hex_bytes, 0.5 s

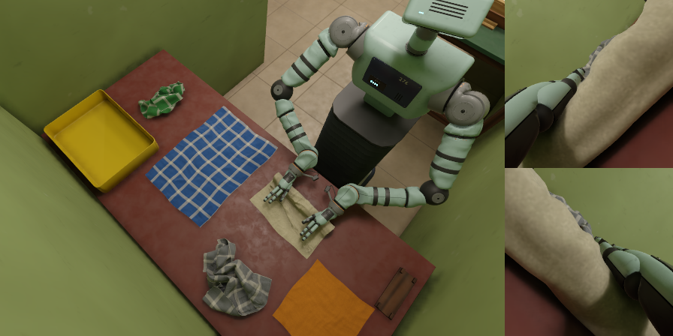R 123 1182 400, -34 89 -31, -65 -46 -60, 25, tips 46 87 63, 23 120 82, 3 129 85. L 252 1181 260, -35 88 -31, 65 47 60, 24, tips 47 -87 62, 22 -118 84, 3 -129 85. Base. Camera 1178, 1 91 40, 100 -1 0

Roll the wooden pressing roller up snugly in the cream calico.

800800800800800800AED8028097F38008008008008008007FD80A81B800800800B4E7EA7F07FE800800800800800800800800800
